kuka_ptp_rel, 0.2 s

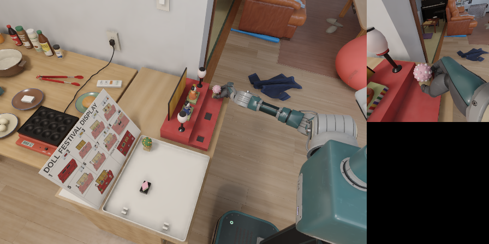R joints -20 41 20 87 1 -38 115, 437 -614 49, 72 -2 -70, -2 -100 1, 17, tips 15 24 124, 15 68 125, 7 45 62, -11 42 56, -22 42 51. Torso joints 718. Base. Camera 379 319 1004, 15 -57 -81, -95 -31 5

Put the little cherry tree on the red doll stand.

PTP_REL {A1 0.33, A2 -0.29, A3 -0.17, A4 -0.50, A5 -0.33, A6 0.37, A7 -0.04}
GRIP(1.9)
